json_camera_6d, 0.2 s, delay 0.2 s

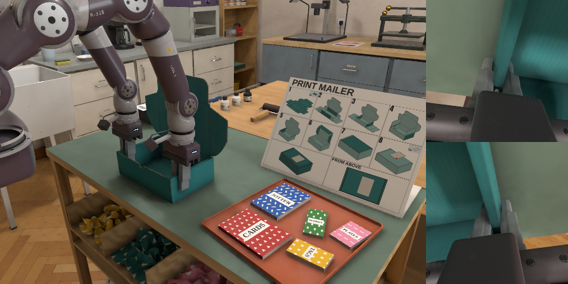R -87 113 918, -4 93 36, 73 27 -63, 14. L -268 51 1070, -5 93 35, 73 27 -63, 14. Base. Camera 524, -2 -91 -41
{"right": {"position": [-0.087, 0.113, 0.918], "rotation": [0.680, -0.235, 0.694, 0.732, 0.269, -0.626], "gripper": 0.014}, "left": {"position": [-0.268, 0.051, 1.070], "rotation": [0.684, -0.228, 0.693, 0.728, 0.274, -0.629], "gripper": 0.014}, "base": [0.000, 0.000, 0.000]}

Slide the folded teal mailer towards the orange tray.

{"right": {"position": [-0.051, 0.117, 0.908], "rotation": [0.675, -0.240, 0.698, 0.737, 0.264, -0.623], "gripper": 0.009}, "left": {"position": [-0.234, 0.055, 1.058], "rotation": [0.679, -0.235, 0.696, 0.733, 0.267, -0.625], "gripper": 0.009}, "base": [0.000, 0.000, 0.000]}
